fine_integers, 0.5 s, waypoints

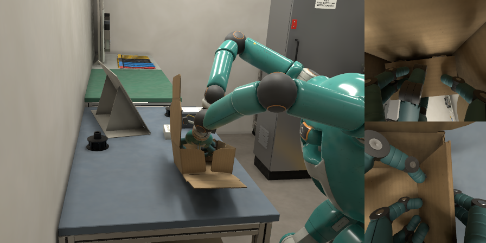R 529 -97 32, 28 15 -95, 4 -99 -14, 26, tips 0 -13 125, 12 30 134, -12 29 134. L 530 -93 54, 3 -70 -71, 99 -7 12, 58, tips 0 38 136, 12 -38 139, -12 -37 138. Base. Camera 696 1137 566, -9 -95 -31, -100 8 5
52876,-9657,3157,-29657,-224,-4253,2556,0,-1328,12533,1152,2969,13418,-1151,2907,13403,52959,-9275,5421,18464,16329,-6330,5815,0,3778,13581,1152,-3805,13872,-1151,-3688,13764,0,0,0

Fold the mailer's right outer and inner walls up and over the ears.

53129,-9565,3616,-30839,-145,-4536,826,0,-1270,12540,1151,1425,12652,-1152,1400,12668,52692,-6444,2830,18645,16427,-6395,6233,0,4114,13789,1151,-3750,13864,-1151,-3780,14002,-1,1,-3
